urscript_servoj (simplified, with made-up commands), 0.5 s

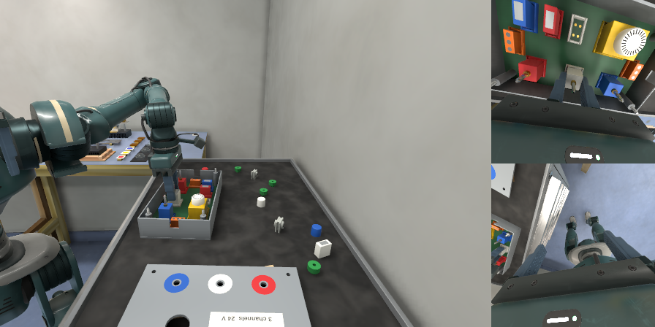R joints 126 7 -81 97 -52 97 -84, 282 48 1300, 0 1 -100, 0 -100 -1, 110. L joints 61 120 -54 142 -77 84 -109, 219 402 1126, 5 5 -100, 71 -71 0, 26. Torso joints 497. Base. Camera 778 105 1457, -65 66 -37, 70 71 3
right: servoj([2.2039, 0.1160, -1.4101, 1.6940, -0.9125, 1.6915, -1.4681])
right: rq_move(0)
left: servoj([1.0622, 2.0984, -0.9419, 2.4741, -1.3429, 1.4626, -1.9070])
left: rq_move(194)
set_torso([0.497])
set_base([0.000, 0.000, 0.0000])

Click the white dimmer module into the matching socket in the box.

right: servoj([2.2073, 0.1180, -1.4067, 1.6921, -0.9091, 1.6954, -1.4689])
left: servoj([1.0618, 2.0989, -0.9355, 2.4731, -1.3285, 1.4705, -1.9089])
left: rq_move(159)
set_torso([0.496])
